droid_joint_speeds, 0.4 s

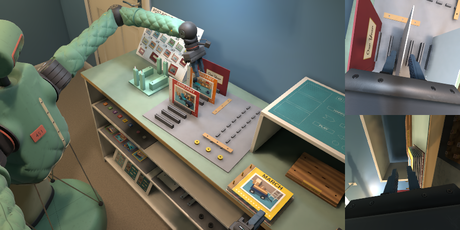R joints 101 42 -123 82 -118 -31 118, 1019 -176 874, 58 81 0, 12 -9 -99, 22. L joints 130 77 -119 111 -79 72 2, 721 483 969, 36 -22 -91, -51 -86 0, 31. Torso joints 461. Base. Camera 822 -704 1758, -14 73 -67, 98 20 1

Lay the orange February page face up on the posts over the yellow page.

[0.00, 0.00, 0.00, 0.00, 0.00, 0.00, 0.00, 0.80, 0.00, 0.00, 0.00, 0.00, 0.00, 0.00, 0.00, 1.00, 0.000, 0.000, 0.000, 0.000]
